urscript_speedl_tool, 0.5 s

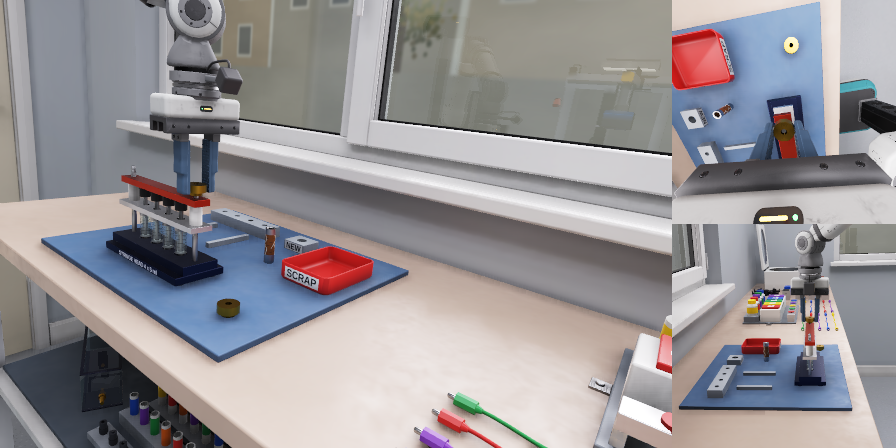R -188 128 623, 1 100 0, -68 1 -74, 28. Base. Camera 284, 3 26 97, 99 -10 0

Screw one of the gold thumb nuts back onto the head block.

speedl(in_tool([0.000, 0.000, 0.000, -0.01, 0.01, 2.04]), a=5)
rq_move(252)
set_base([0.000, 0.000, 0.000])
